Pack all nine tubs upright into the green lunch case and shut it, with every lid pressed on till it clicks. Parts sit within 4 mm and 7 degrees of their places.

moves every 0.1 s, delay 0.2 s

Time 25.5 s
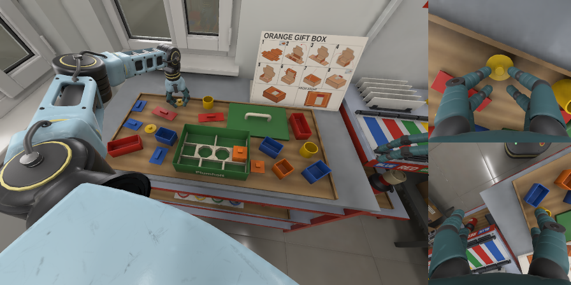C556 R621587294500600500415500553112t519434631i519566631m481566631r481434631e620550219 L458631398500600500598500522020t518518631i519482631m481481631r481519631e426556331 E533556

Lt500499500i500499500m500504500r500495500
Lm500504500
Lt500498499i500503499m500501500r500499500
Lt500493497i500511496m500507497r500493497
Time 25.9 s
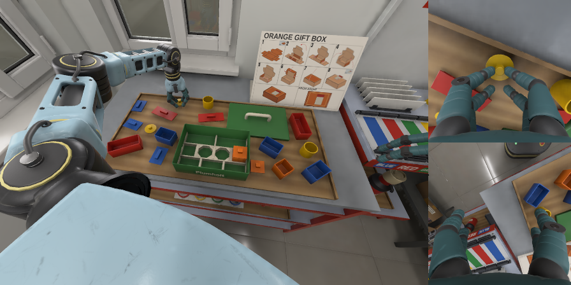C556 R620587294500600500415500553112t519434631i519566631m481566631r481434631e620550219 L458631398500600500598500522013t518515631i519485631m481485631r481513631e426556331 E533556

Lt500488495i500518492m500514493r500486493
Lt500485494i500522490m500518491r500482491
L500496499
L500491499r500489494
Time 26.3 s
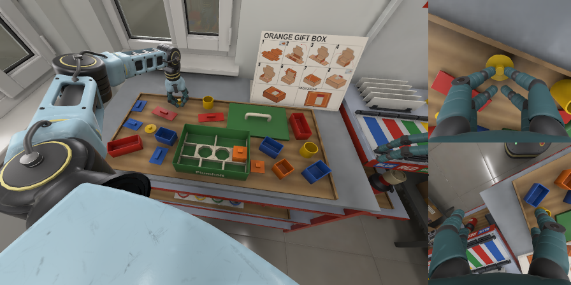C556 R621587294500600500415500553112t519434631i519566631m481566631r481434631e620550219 L458632398500600500598500522010t518513630i519487631m481493628r481506628e426556331 E533556

L501479498
L503466497m500511495
L514461491
L531465482
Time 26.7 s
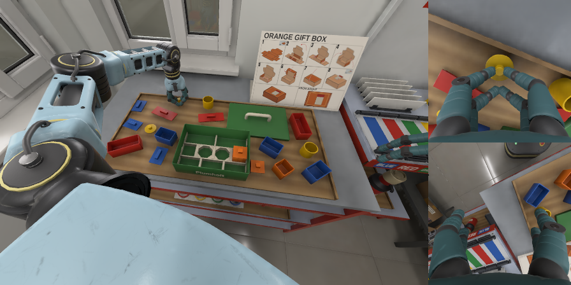C556 R621587294500600500415500553112t519434631i519566631m481566631r481434631e620550219 L458626398500600500598500522010t518513630i519487631m481494627r481505628e425554330 E533556

L548476473
L559486468
L560494467
L556497469499500500500
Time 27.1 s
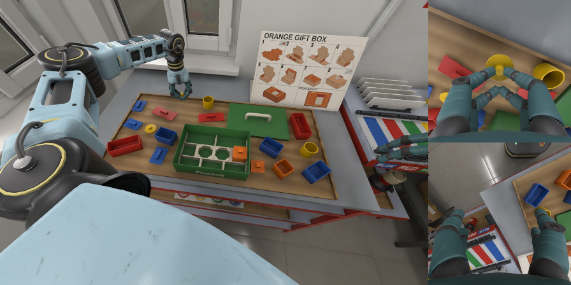C556 R621587294500600500415500553112t519434631i519566631m481566631r481434631e620550219 L471617391500600501598500522010t518512630i519487631m481494628r481505628e425551330 E533556

L546498473
L533499480
L521499487
hold
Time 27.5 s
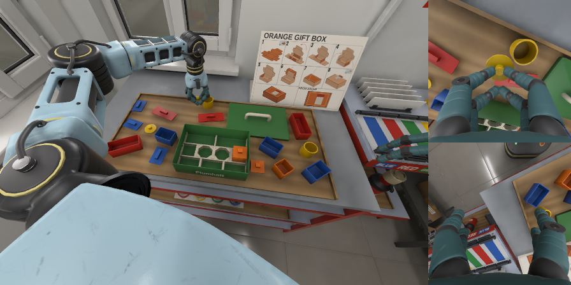C556 R620588294500600500415500553112t519434631i519566631m481566631r481434631e620550219 L486617383500600500598500522010t518512630i519487631m481494628r481505628e430551332 E533556

hold
hold
hold
hold
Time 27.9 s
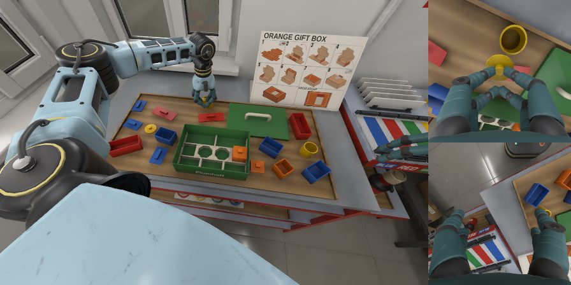C556 R620587294500600500415500553112t519434631i519566631m481566631r481434631e620550219 L490617381500600500598500522010t518512630i519487631m481494628r481505628e431551333 E533556

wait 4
L499499499
hold
hold
L501500505
L504500513
L507501522
L509502527e530497508
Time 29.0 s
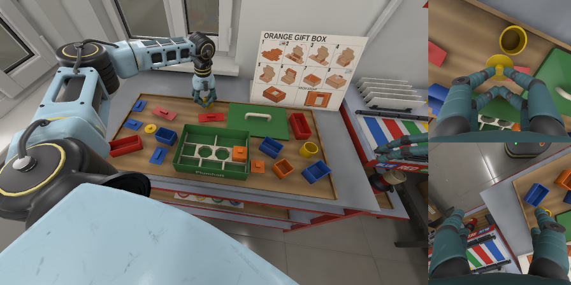C556 R620587294500600500415500553112t519434631i519566631m481566631r481434631e620550219 L490617383500600499598500522010t518512630i519487631m481494628r481505628e432552333 E533556

L508503524501500500500e529497507
L506503520
L503505513
L502508507
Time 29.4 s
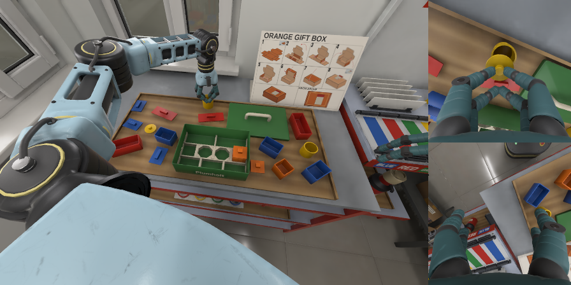C556 R620587294500600500415500553112t519434631i519566631m481566631r481434631e620550219 L493618392500600499598500522010t518512630i519487631m481494628r481505628e441551335 E533556

L501512503
L500514501
L500514500
L500512499
